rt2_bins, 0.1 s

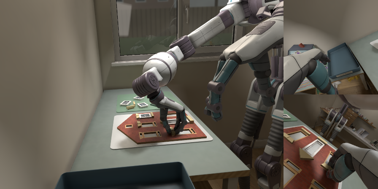R 622 62 35, -2 0 -100, -99 10 2, 13, tips 22 41 153, 30 76 155, 6 74 155. L 673 484 287, 0 0 -100, -100 0 0, 119, tips 21 13 152, 30 -130 154, 6 -130 154. Base. Camera 977 780 418, -28 -92 -26, -95 30 -5

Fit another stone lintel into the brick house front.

0 128 128 128 128 128 128 225 128 127 128 128 129 128 128 128 128 128 128 128 128 128 128 0 128 128 128 128 128 128 128 128 128 128 128 128
